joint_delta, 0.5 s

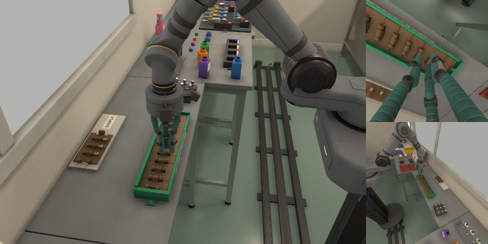R joints 3 -8 37 113 -9 35 -80, 563 19 103, 0 0 -100, -97 25 0, 20. Torso joints 848. Base. Camera 387 717 721, 14 -79 -59, -98 -18 0

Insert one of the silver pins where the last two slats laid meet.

R500500498502501499500500 B503362500
